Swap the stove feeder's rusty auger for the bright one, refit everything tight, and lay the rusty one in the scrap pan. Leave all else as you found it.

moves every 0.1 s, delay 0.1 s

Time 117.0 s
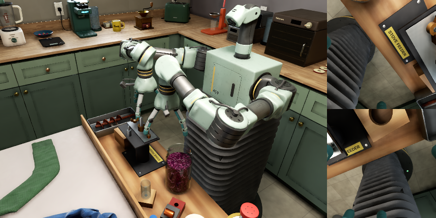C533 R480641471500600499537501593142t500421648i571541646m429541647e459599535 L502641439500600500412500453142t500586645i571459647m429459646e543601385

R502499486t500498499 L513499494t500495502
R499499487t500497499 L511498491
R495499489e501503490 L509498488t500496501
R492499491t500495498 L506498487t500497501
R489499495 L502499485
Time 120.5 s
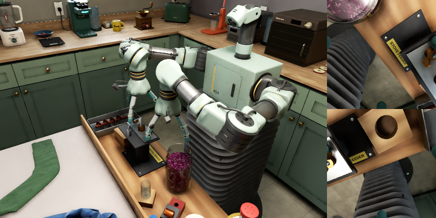C533 R473641468500600499536501593142t500415645i571541646m429541647e459598536 L501641431500600500412500453142t500581647i571459647m429459646e547601382

R510499511t500504501 L496499514
R513498508 L499499514
R514498504t500505502 L502499514
R514498500 L506499512
R512498497 L508499509
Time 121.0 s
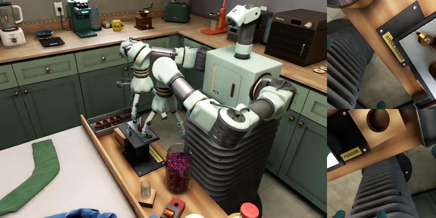C533 R477641472500600499537501593142t500417646i571541646m429541647e459599538 L499641436500600500412500453142t500585646i571459647m429459646e543601385

R508498497t500501500 L507499505t500498501
Rt500499500 Lt500497501
R503499499 L502499501
Rt500498499 Lt500496502
Rt500498499 Lt500496502
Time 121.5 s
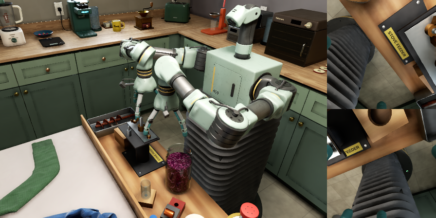C533 R479641471500600499537501593142t500420647i571541646m429541647e459599536 L501641438500600500412500453142t500584646i571459647m429459646e543601385

Rt500498499
Lt500496501
Rt500498499 L502499500
R503498498t500497499 L504499501
R505498495 L507499502
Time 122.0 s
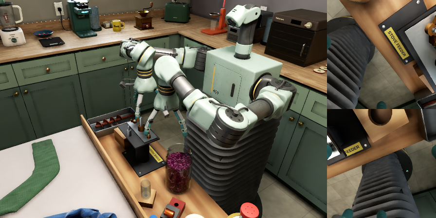C533 R480641471500600499537501593142t500419647i571541646m429541647e459599536 L501641438500600500411500453142t500582647i571459647m429459646e543601385

R507498492e500504489 L510499502
R508499490 L512499501
R506499489 L513498498
R503499488 L512498495
R499499489 L510498492
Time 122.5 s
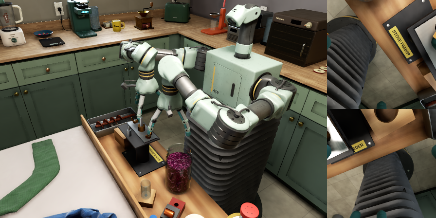C533 R482641468500600499537501593142t500418647i571541646m429541647e459600532 L505641439500600500411500454142t500581647i571459647m429459646e544602384

R496499490 L508498490
R493499492 L505499488t500499501
R491499494 L502499487
R490499498 L499499488t500501500
R489499501 L497499488t500502499
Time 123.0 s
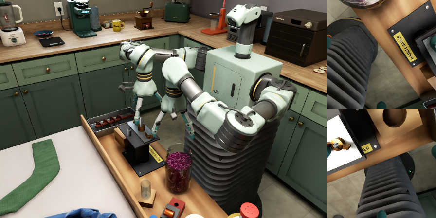C533 R479641464500600499536500593142t500418647i571541646m429541647e459599529 L507641434500600500411500454142t500579648i571459647m429459646e549601380

R489499504 L494499490t500503499
R490499506t500499499 L492499493
R492499508 L491499497t500504498
R494499510 L490499501t500504498
R497499511 L490499504
